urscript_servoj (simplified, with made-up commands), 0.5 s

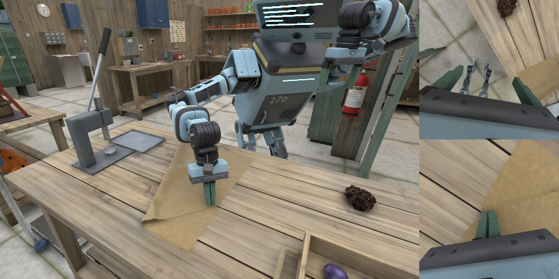R joints 70 70 -39 89 72 -78 11, 534 -525 16, 26 0 -97, 1 -100 0, 3. L joints 151 4 -89 84 121 -96 81, 429 -48 311, 0 0 -100, 0 -100 0, 110. Torso joints 365. Camera 994 -653 464, -86 24 -45, 27 96 -1
right: servoj([1.2251, 1.2232, -0.6804, 1.5554, 1.2557, -1.3613, 0.1909])
right: rq_move(249)
left: servoj([2.6410, 0.0776, -1.5570, 1.4585, 2.1084, -1.6808, 1.4160])
left: rq_move(0)
set_torso([0.365])

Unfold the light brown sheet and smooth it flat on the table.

right: servoj([1.2517, 1.2318, -0.6668, 1.5691, 1.2655, -1.4039, 0.1939])
right: rq_move(243)
